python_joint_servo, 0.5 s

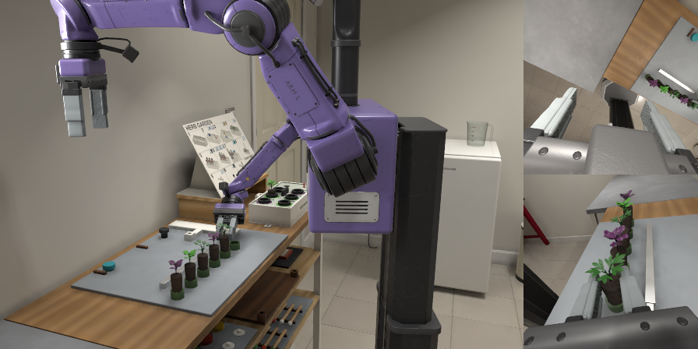R joints 88 81 46 100 9 -66 68, 373 -272 80, 5 93 -37, 100 -6 0, 28. L joints 154 12 22 69 15 -110 51, 544 219 484, 0 0 -100, 0 -100 0, 94. Torso joints 823. Base. Camera 153 1105 613, 7 -97 -24, -100 -7 -1
right.servo_j([1.541, 1.416, 0.807, 1.743, 0.161, -1.155, 1.195])
right.gripper.move(0.028)
left.servo_j([2.692, 0.218, 0.384, 1.208, 0.267, -1.914, 0.886])
left.gripper.move(0.094)
torso.move(0.823)
base.move(0.000, 0.000, 0.000)

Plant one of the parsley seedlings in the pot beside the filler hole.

right.servo_j([1.681, 1.873, 0.919, 1.833, -0.026, -1.254, 1.530])
right.gripper.move(0.023)
left.servo_j([2.691, 0.218, 0.384, 1.207, 0.267, -1.914, 0.886])
